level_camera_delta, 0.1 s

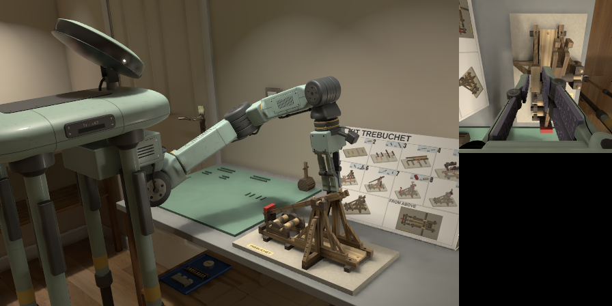R 241 431 1127, 8 99 -8, -72 0 -70, 20. Base. Camera 1454, -2 28 96, 100 8 0

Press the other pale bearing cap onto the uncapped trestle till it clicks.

R500499500500500500509
